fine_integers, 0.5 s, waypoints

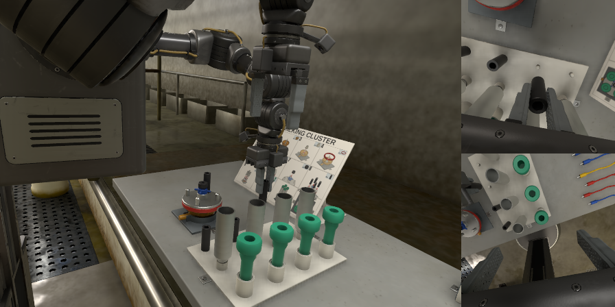R 372 -103 380, 0 0 -100, 0 -100 0, 110. L 502 83 141, 1 0 -100, 99 13 0, 22. Base. Camera 63 -543 460, 44 85 -29, 89 -44 7
37219,-10275,37961,31416,-1,-23,11000,50193,8321,14135,20636,23602,8,2204,0,0,0

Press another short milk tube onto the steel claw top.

37254,-10286,38006,31416,-5,-25,11000,50193,8321,14535,20729,23579,-73,873,15,0,1
